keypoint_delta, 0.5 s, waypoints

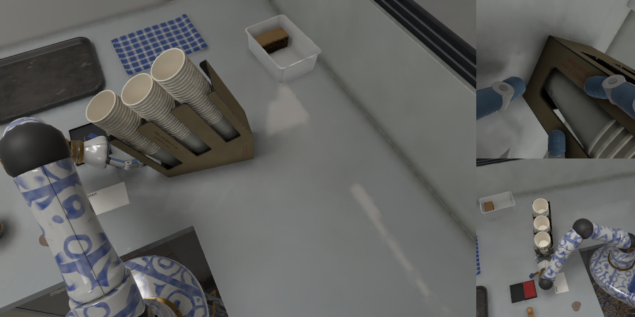R -300 762 476, 84 49 24, 50 -86 4, 63, tips 0 -40 146, 34 19 146, -35 21 147. Base. Camera 831, -2 86 52, 100 3 0

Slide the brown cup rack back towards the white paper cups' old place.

R532500523502503489507496481t500500500i503507501m500499500 B500500500
